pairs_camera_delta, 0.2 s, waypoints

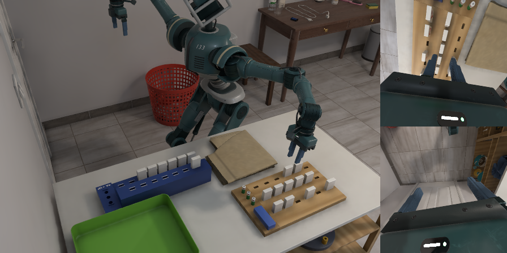R -363 -505 1841, 0 79 61, 57 50 -65, 110. L 405 119 1381, -11 82 56, -45 -55 70, 32. Base. Camera 1141, 0 -79 -61

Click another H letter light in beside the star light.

R: position x=+0 y=+0 z=+0 | L: position x=+3 y=+44 z=+32 rotation rx=-0.1 ry=+0.2 rz=-0.2 | base forward=+0 left=+0 turn_left=+0.0
